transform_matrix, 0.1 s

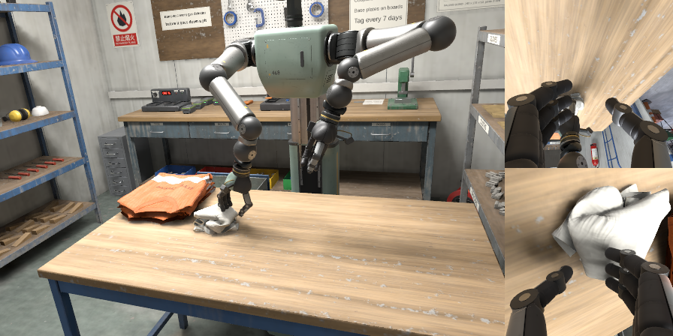R 537 -52 861, -1 -29 -96, -3 -96 29, 43, tips 0 -31 145, 23 30 147, 0 30 147, -23 30 147. L 485 222 1033, 27 -32 -91, 91 39 13, 45, tips 0 32 145, 23 -30 147, 0 -30 147, -23 -30 147. Base. Camera 1579 657 1449, -81 -48 -33, -49 87 -8
right matrix: 0.999 -0.031 -0.009 0.537 -0.033 -0.955 -0.294 -0.052 0.001 0.294 -0.956 0.861; gripper: 0.043; thumb: 0.000 -0.031 0.145; index: 0.023 0.030 0.147; middle: 0.000 0.030 0.147; ring: -0.023 0.030 0.147
left matrix: -0.311 0.912 0.266 0.485 0.866 0.388 -0.316 0.222 -0.392 0.132 -0.910 1.033; gripper: 0.045; thumb: 0.000 0.032 0.145; index: 0.023 -0.030 0.147; middle: 0.000 -0.030 0.147; ring: -0.023 -0.030 0.147
base: 0.000 0.000 0.000

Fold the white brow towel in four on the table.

right matrix: 1.000 -0.010 -0.001 0.531 -0.009 -0.941 -0.337 -0.054 0.002 0.337 -0.941 0.851; gripper: 0.042; index: 0.023 0.029 0.147; middle: 0.000 0.029 0.147
left matrix: -0.311 0.912 0.266 0.485 0.865 0.388 -0.317 0.222 -0.392 0.132 -0.910 1.033
